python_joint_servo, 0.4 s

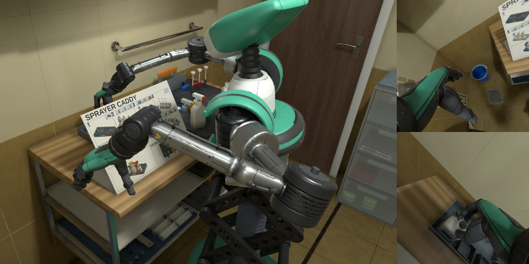R joints 102 33 -101 86 60 -65 72, 634 -112 135, 0 3 -100, 99 -14 0, 22, tips 15 25 125, 25 62 126, 5 63 125, -10 43 56, -22 42 51. L joints 90 130 -62 133 105 -67 7, 302 438 282, -1 0 -100, -100 0 1, 96, tips 15 12 123, 21 -106 124, 4 -106 125, -12 -107 122, -28 -104 102. Torso joints 242. Base. Camera -43 959 797, 21 -83 -52, -96 -27 4
right.servo_j([1.779, 0.579, -1.767, 1.505, 1.048, -1.127, 1.251])
right.gripper.move(0.022)
right.move_thumb(0.015, 0.025, 0.125)
right.move_index(0.025, 0.062, 0.126)
right.move_middle(0.005, 0.063, 0.125)
right.move_ring(-0.010, 0.043, 0.056)
right.move_little(-0.022, 0.042, 0.051)
left.servo_j([1.579, 2.275, -1.083, 2.329, 1.835, -1.165, 0.116])
left.gripper.move(0.096)
left.move_thumb(0.015, 0.012, 0.123)
left.move_index(0.021, -0.106, 0.124)
left.move_middle(0.004, -0.106, 0.125)
left.move_ring(-0.012, -0.107, 0.122)
left.move_little(-0.028, -0.104, 0.102)
torso.move(0.242)
base.move(0.000, 0.000, 0.000)

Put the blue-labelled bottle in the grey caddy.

right.servo_j([1.810, 0.612, -1.748, 1.542, 1.066, -1.178, 1.258])
right.gripper.move(0.040)
right.move_thumb(0.015, 0.015, 0.124)
right.move_index(0.025, 0.076, 0.125)
right.move_middle(0.005, 0.075, 0.125)
right.move_ring(-0.010, 0.043, 0.059)
right.move_little(-0.022, 0.042, 0.054)
left.servo_j([1.579, 2.276, -1.082, 2.330, 1.835, -1.165, 0.116])
